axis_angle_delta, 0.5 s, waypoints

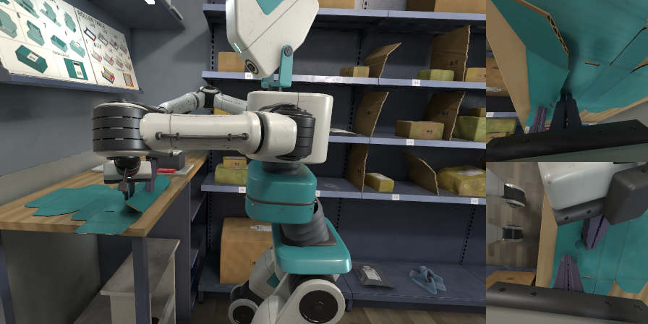R 479 -103 35, 11 0 -99, 99 2 11, 0. L 532 -55 20, 30 -59 -75, 90 44 2, 3. Base. Camera 119 783 339, 4 -98 -21, -100 -5 4

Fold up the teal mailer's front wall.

right position: 0.6 0.0 -1.9; rotation: 0.29 0.96 0.00 0.3; gripper: 0.7
left position: -0.2 0.1 -1.5; rotation: 0.57 0.82 -0.05 2.0; gripper: 0.7
base: 0.0 0.0 0.0
